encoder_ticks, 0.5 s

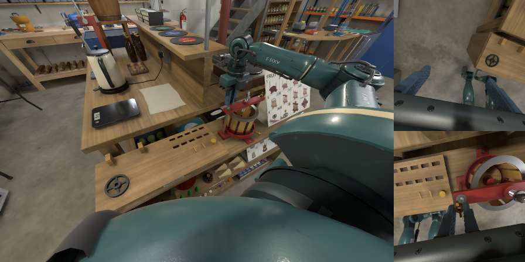R joints 81 79 -73 100 -90 98 -157, 413 -445 235, 0 0 -100, -5 -100 0, 16. L joints 132 49 -116 81 -65 102 -152, 482 332 408, 0 0 -100, 0 -100 0, 110. Torso joints 372. Base. Head -35 46. Camera 95 -46 561, 56 -40 -72, -58 -82 0
2964,2948,1221,3181,1022,3165,265,16,3555,2608,728,2965,1308,3206,316,110,372,0,0,2048,1648,2575

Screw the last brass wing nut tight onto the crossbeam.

2955,2948,1218,3167,1013,3151,188,0,3555,2608,728,2965,1308,3206,316,110,372,0,0,2048,1648,2575
